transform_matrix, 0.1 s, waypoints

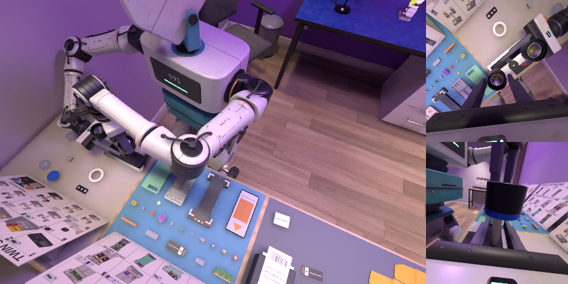R 379 -121 79, -15 98 -9, 99 15 0, 40. L 369 -69 171, 1 1 -100, -38 -93 -1, 62. Base. Camera 495 387 826, -41 -27 -87, -58 81 2
right matrix: -0.012 0.989 -0.151 0.379 0.088 0.151 0.985 -0.121 0.996 -0.001 -0.088 0.079; gripper: 0.040
left matrix: 0.926 -0.376 0.006 0.369 -0.376 -0.926 0.006 -0.069 0.003 -0.008 -1.000 0.171; gripper: 0.062
base: 0.000 0.000 0.000

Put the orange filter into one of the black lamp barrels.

right matrix: -0.013 0.988 -0.152 0.379 0.081 0.152 0.985 -0.121 0.997 0.000 -0.082 0.080
left matrix: 0.920 -0.391 0.002 0.369 -0.391 -0.920 0.003 -0.069 0.000 -0.004 -1.000 0.171
